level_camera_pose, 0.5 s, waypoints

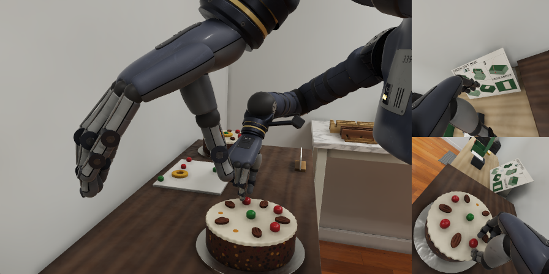R 101 333 736, 0 100 0, -53 0 -85, 14, tips 15 27 124, 16 68 126, 7 44 67, -10 41 60, -22 40 54. L -38 110 286, 0 100 0, 99 0 14, 96, tips 15 12 123, 21 -106 124, 4 -106 125, -13 -107 122, -28 -104 102. Base. Camera 440, 0 26 97, 100 -1 0
R525583434500600500447500415014t500500500i500500500m500500500r500500500l500500500 L490527321500600500599500514096t500500500i500500500m500500500r500500500l500500500 B500500500

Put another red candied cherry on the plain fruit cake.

R519573453500600500426500433015t500498500i499500500m500500506r500498504l501498505
